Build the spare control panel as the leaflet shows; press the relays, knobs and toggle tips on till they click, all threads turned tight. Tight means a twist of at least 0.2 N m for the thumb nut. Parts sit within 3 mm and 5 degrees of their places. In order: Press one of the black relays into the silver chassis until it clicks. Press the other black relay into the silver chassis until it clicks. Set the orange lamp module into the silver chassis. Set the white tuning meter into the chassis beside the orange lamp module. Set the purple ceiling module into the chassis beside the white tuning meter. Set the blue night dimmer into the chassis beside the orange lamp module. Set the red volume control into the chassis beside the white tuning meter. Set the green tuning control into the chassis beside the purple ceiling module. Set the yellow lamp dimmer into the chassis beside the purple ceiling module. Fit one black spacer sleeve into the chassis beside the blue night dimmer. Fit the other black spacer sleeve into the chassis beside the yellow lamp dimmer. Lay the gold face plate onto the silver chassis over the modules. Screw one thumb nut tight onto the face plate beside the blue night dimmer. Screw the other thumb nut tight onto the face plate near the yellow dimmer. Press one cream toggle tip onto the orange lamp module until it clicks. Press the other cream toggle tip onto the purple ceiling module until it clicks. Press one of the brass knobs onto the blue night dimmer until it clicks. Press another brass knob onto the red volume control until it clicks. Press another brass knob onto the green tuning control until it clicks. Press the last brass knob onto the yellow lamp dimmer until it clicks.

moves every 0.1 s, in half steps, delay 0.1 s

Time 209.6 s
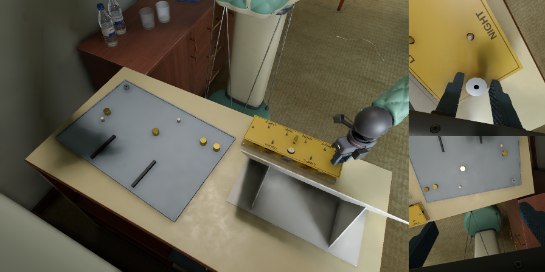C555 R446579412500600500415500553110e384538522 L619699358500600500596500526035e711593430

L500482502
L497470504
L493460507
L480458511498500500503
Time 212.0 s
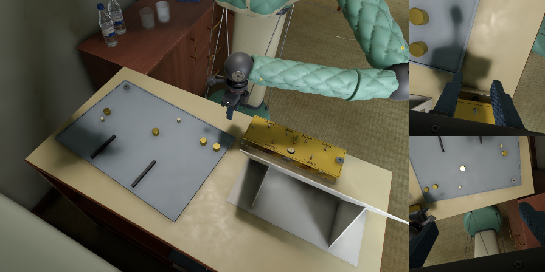C555 R446579412500600500415500553110e385538522 L523688405500600500544500590038e648642396

L399496551500468500500
L397496553500466502500
L397498551500468502500
L397498553500468500500e375534497
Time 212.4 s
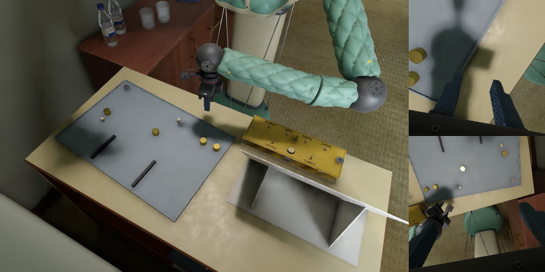C555 R446579412500600500415500553110e385538522 L504688414500600500524500597038e630650395

L397496551500468500500e379502486
L399496551498468500500e382498490
L397496551500468502500e382494494
L399498553500468502500e383490498
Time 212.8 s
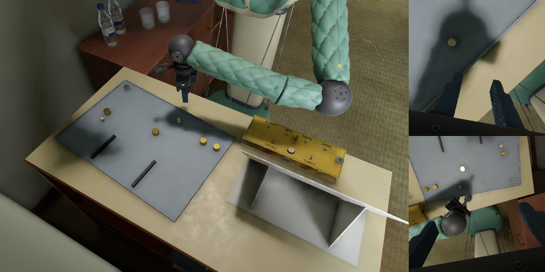C555 R446579412500600500415500553110e385538522 L480688426500600500498500600038e599653393

L399496550500468502500e385498509
L401496550500468500500e388510521
L401498550500468500500e386488515
L399496551500468502500e388482517
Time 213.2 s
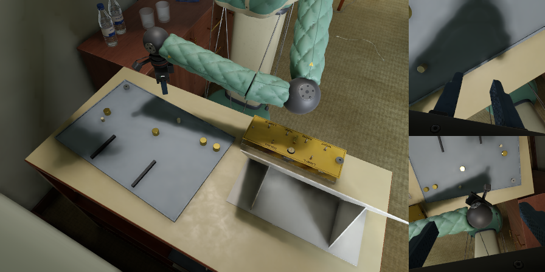C555 R446579412500600500415500553110e385538522 L458688436501600500475500597038e575652396

L402496548500472502500e392496530
L401498550500476502500e394510543
L401496550500480502500e394506547
L403498550500486502500
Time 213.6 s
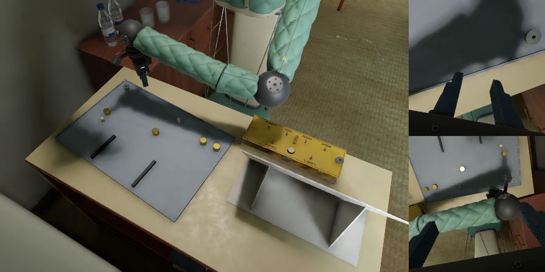C555 R446579412500600500415500553110e385538522 L436688447500600500457500590038e553652403

L412502545500490502500
L426508537500494502500
L441514529
L462518521500498502500
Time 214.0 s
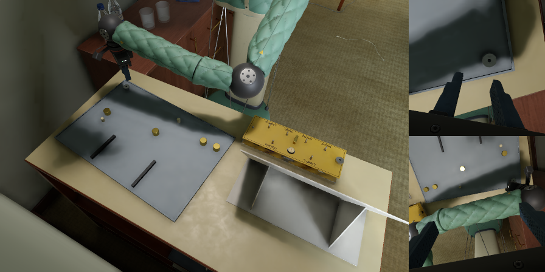C555 R446579412500600500415500553110e385538522 L420690455500600500452500588038e537652412

L482520511
L493514505
L500506500
hold
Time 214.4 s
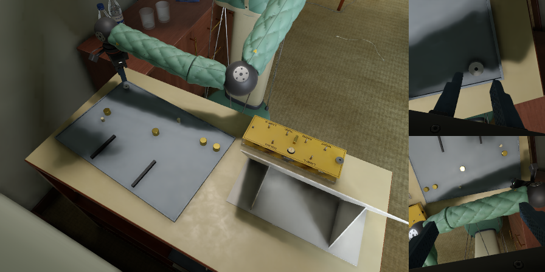C555 R446579412500600500415500553110e385538521 L416694456500600500452500588038e535653415

hold
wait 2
L504496501
L506496499
hold
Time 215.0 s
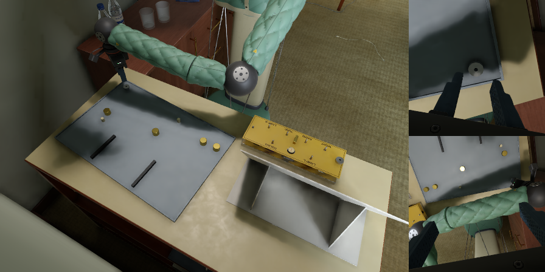C555 R446579412500600500415500553110e385538522 L417694456500600500452500588038e535653415

hold
hold
L504506501
L504518503
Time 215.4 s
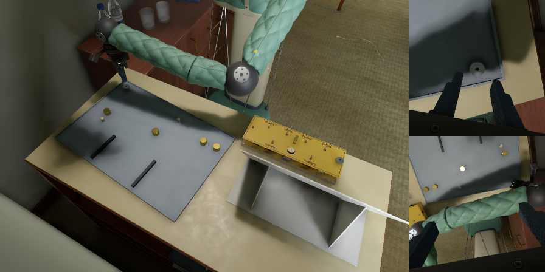C555 R446579412500600500415500553110e385538522 L417694456500600500452500588038e535653414

L506538503
L504550503e500516512
L504554501e500516512
L504542503
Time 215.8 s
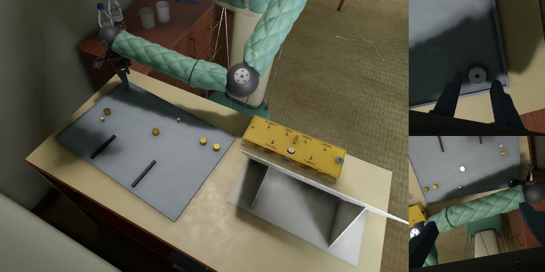C555 R446579412500600500415500553110e385538522 L417703456500600500452500588038e536656416

L504530503
L502514500500500500500
L502504500
hold
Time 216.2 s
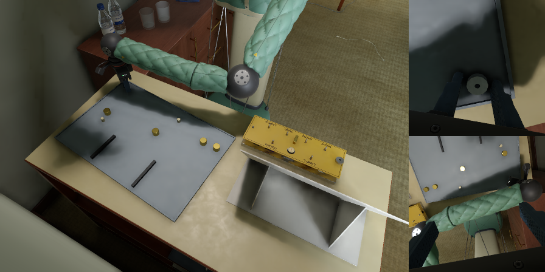C555 R446579412500600500415500553110e385538522 L417709456500600500452500588038e537659417

L502496500500500500462
hold
hold
hold
hold
